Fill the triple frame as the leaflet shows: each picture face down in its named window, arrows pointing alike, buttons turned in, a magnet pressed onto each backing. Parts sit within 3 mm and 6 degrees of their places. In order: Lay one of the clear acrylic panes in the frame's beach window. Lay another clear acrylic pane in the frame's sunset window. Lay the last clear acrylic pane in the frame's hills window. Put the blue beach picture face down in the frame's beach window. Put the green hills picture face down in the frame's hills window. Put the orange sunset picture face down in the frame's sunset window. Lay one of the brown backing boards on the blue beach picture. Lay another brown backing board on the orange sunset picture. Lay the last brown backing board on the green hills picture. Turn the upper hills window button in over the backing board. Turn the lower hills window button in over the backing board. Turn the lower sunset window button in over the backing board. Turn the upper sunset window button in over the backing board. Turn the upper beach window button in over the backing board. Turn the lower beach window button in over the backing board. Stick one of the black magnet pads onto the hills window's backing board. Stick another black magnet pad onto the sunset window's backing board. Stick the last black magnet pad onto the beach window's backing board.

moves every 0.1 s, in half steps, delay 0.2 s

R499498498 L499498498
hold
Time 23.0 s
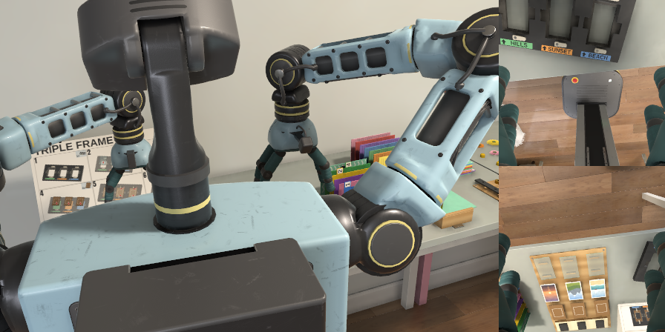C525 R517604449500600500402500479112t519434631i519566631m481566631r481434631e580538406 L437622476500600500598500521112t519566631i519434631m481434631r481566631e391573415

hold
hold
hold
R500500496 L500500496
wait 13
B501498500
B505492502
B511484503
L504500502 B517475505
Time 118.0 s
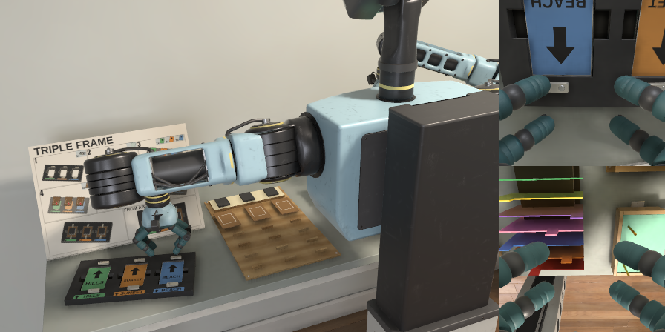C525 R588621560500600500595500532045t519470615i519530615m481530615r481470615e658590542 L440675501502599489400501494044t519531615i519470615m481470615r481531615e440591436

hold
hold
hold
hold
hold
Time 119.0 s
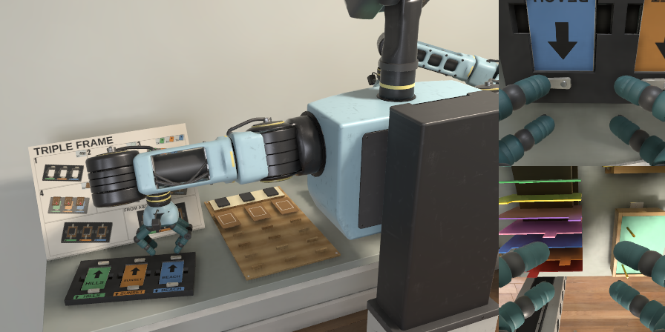C525 R588621561500600500595500532045t519470615i519530615m481530615r481470615e659590542 L441674502502599489400501494044t519531615i519470615m481470615r481531615e440591437

L600474565503496501500
L622478580503492501500
L633482587505488501500
L639486588507484500500
L642490589507482500500e517522617
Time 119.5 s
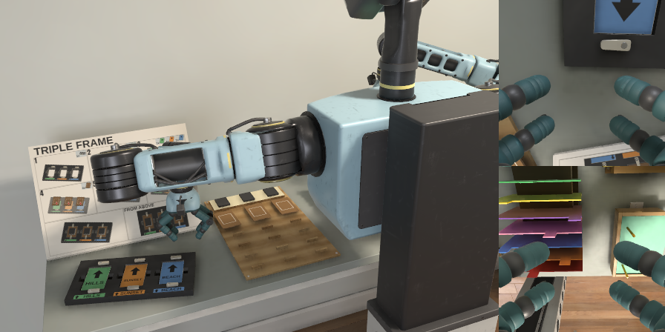C525 R588621561500600500595500532045t519470615i519530615m481530615r481470615e659590542 L456670512501599490400500492044t519531615i519470615m481470615r481531615e440592444

L642494589510480501500
L642498589510480501500
L642500589510480501500
L642502589507482500500
L642506589507482500500
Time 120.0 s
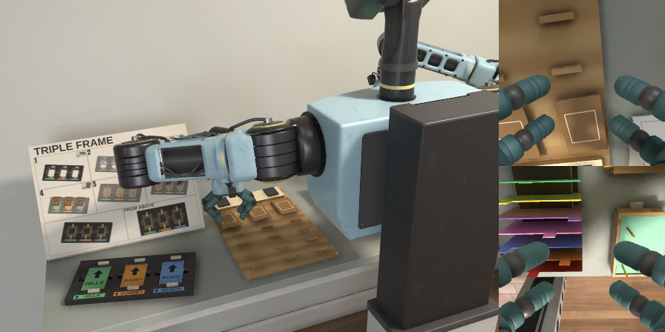C525 R588621561500600500595500532045t519470615i519530615m481530615r481470615e659590542 L483669530500600495402499479044t519531615i519470615m481470615r481531615e443597467

L641508587507484500500
L634514584507488500500e593522608
L623518577e594516594
L594522559504496500500
L565524541
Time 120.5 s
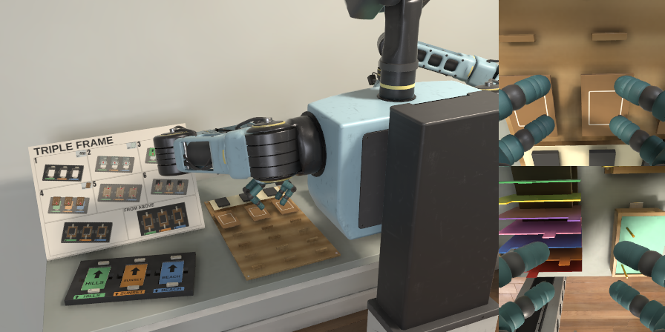C525 R589621562500600500595500532045t519470615i519530615m481530615r481470615e659590542 L510671548500600498405499469044t519531615i519470615m481470615r481531615e457603491

L534518522
hold
hold
hold
L499500498
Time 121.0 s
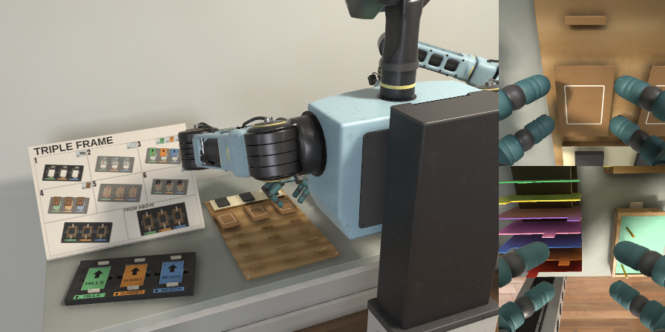C525 R589621562500600500595500532045t519470615i519530615m481530615r481470615e659590542 L521674555500600500405500468044t519531615i519470615m481470615r481531615e469605500

hold
hold
hold
L498500497
L495500496
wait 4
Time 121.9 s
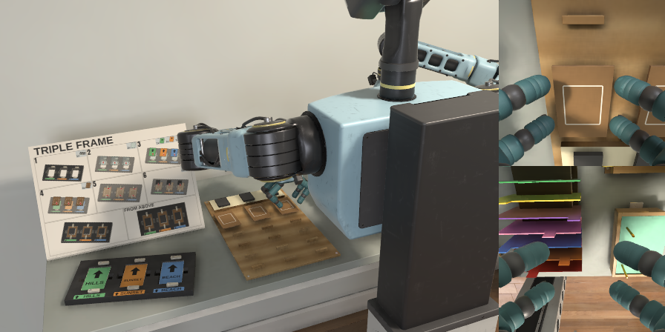C525 R589621562500600500595500532045t519470615i519530615m481530615r481470615e659590542 L520674555500600500405500468044t519531615i519470615m481470615r481531615e468605500

L497508499
L496516500500498500500
L496526500
L497530499
L499528498
L499520498
hold
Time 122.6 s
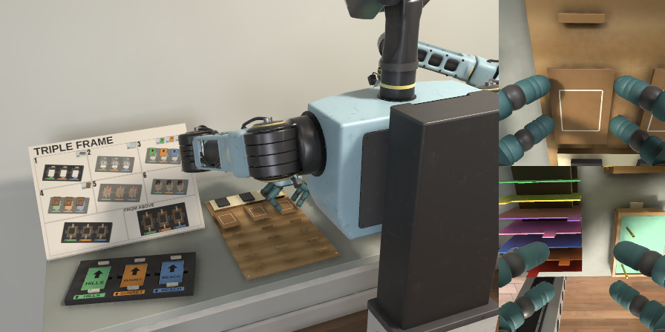C525 R589621562500600500595500532045t519470615i519530615m481530615r481470615e659590542 L520678555500600500406500467044t519531615i519470615m481470615r481531615e469607500

Li500499500m500499500
hold
hold
Lt500499500i500501500m500502500r500498500
Lt500497499i500505499m500505499r500495499
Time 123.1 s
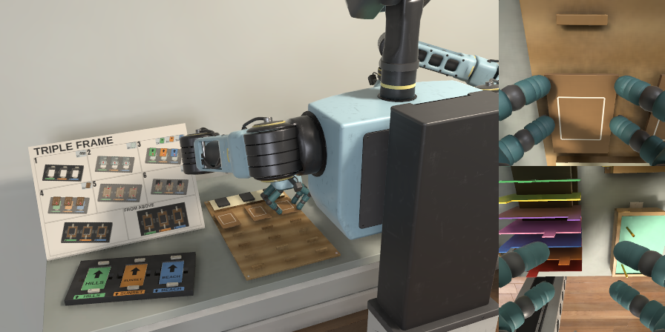C525 R589621561500600500595500532045t519470615i519530615m481530615r481470615e659590542 L520680555500600500406500467044t519531615i519470614m481470614r481531615e469608500

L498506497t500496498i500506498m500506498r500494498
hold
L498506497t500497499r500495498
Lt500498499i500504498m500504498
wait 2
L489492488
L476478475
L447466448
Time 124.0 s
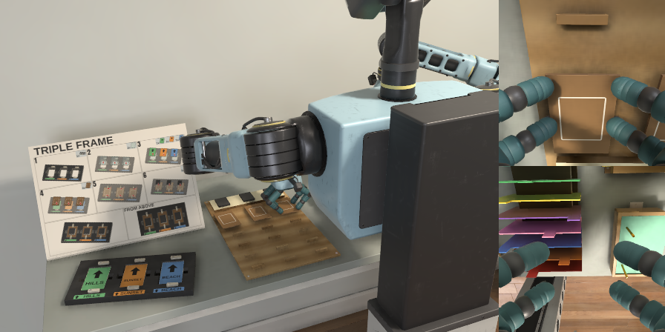C525 R589621561500600500595500532045t519470615i519530615m481530615r481470615e659590542 L520680555500600500406500467039t519528613i519473612m481473612r481528613e469608500

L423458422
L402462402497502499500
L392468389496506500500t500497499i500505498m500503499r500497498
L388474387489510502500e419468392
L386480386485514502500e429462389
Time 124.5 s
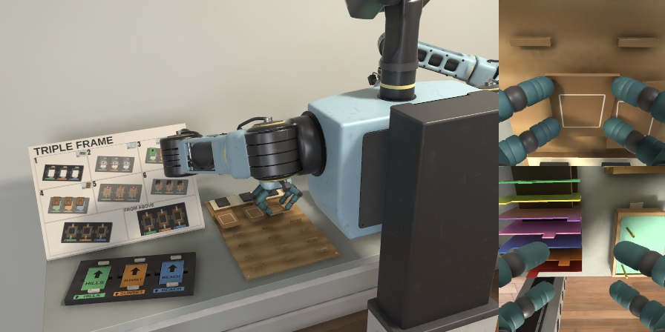C525 R589621561500600500595500532045t519470615i519530615m481530615r481470615e659590542 L508674543500600500405500467039t519528613i519473612m481476611r481525612e454604486

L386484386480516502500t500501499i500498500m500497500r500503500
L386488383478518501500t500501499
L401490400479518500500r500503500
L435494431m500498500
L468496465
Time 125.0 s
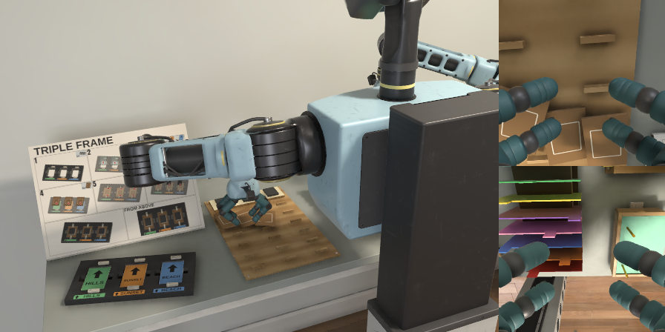C525 R589621561500600500595500532045t519470615i519530615m481530615r481470615e659590542 L486670522499600491403497477036t519526611i519474611m481475611r481525611e442597464

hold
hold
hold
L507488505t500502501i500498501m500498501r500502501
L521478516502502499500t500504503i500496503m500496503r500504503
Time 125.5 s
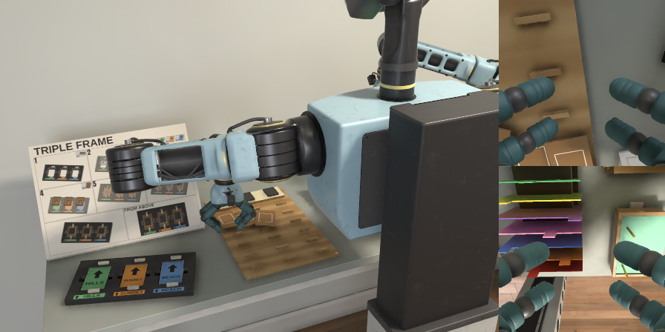C525 R588621562500600500595500532045t519470615i519530615m481530615r481470615e659590542 L480670515499599486402496481037t519526611i519473611m481473611r481526611e441596460

L545474541506510499500
L569478564511520498500t500503503m500497503
L585490580514528496500
L594504587519534496500r500501501
L592520583519532496500
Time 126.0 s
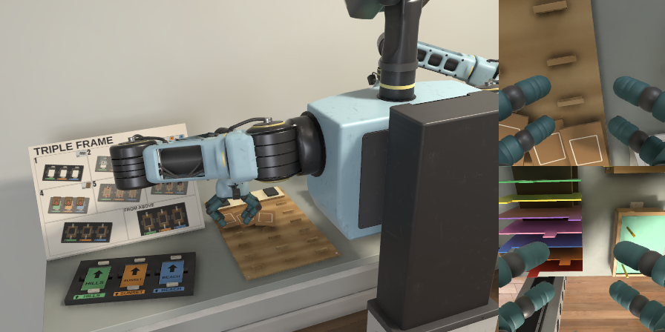C525 R588621561500600500595500532045t519470615i519530615m481530615r481470615e659590542 L486666522498599489401497487044t519530614i519470614m481470614r481530614e444598469

L582532575517528497500
L562536555512518497500
L541536534508510498500e526516538
hold
L507514505
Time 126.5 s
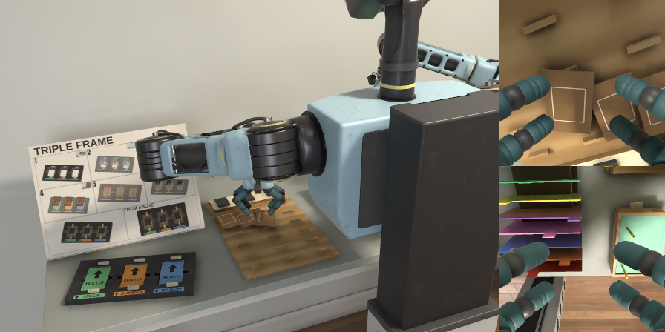C525 R589621562500600500595500532045t519470615i519530615m481530615r481470615e659590542 L502671537499600499400499505045t519531615i519470614m481469615r481531615e452602483

hold
hold
hold
L502506499499500505500
L502512499497498511500
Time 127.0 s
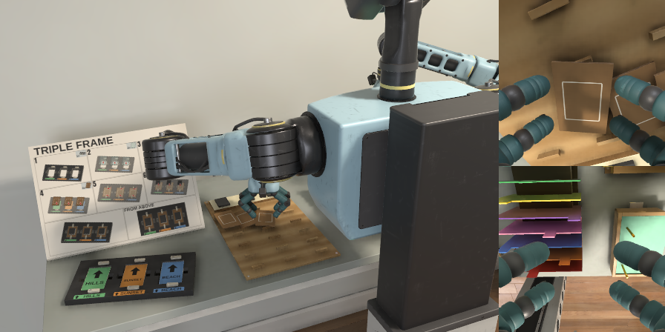C525 R589621561500600500595500532045t519470615i519530615m481530615r481470615e659590542 L504673539500600500400500506045t519531615i519470614m481469615r481531615e452603484

L502520499496498514500
L502522499496498514500
L499524498497498511500
L499524498
L498520497
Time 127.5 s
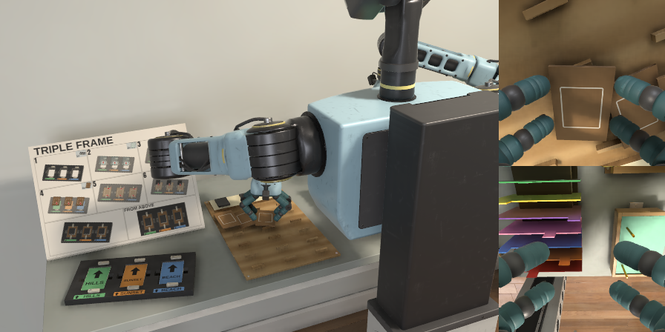C525 R589621562500600500595500532045t519470615i519530615m481530615r481470615e659590542 L504677539492600498400492505045t519531615i519470614m481469615r481531615e455604488

L499516498
hold
hold
hold
Li500499501
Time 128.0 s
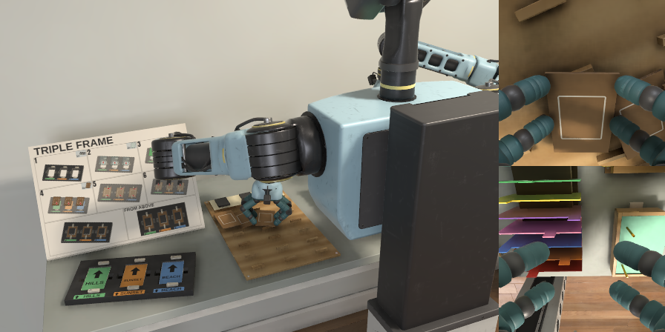C525 R589621561500600500595500532045t519470615i519530615m481530615r481470615e659590542 L504679539491600497401491505045t519531615i519470614m481469615r481531615e456605488

hold
Lt500500499
Li500501500r500499500
Lt500497500i500505499m500504499r500496499
Lt500497499i500506498m500506498r500494498
Li500506498
Lt500497499i500505498r500495498
Lt500497499i500504498m500504498r500495498
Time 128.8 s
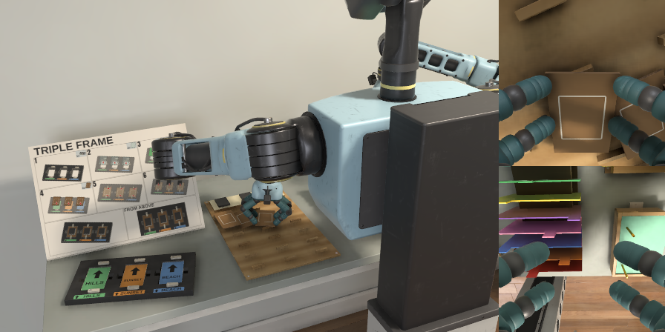C525 R589621561500600500595500532045t519470615i519530615m481530615r481470615e659590542 L504679539491600498401491505041t519529614i519472613m481472614r481528613e456605488

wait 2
L498498497
L498492497
L498480497
L501470497
L501462497
L497460495
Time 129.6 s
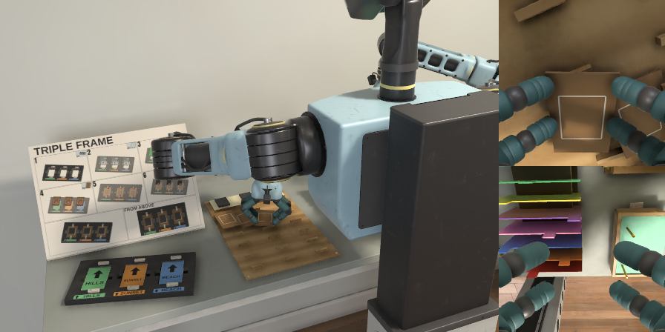C525 R589621562500600500595500532045t519470615i519530615m481530615r481470615e659590542 L503679539491600497401491505039t519528613i519473613m481473613r481528613e456605488

L476462475
L450468450
L419476420497500499500
L393480395495498499500e432464378
L378486381488496500500
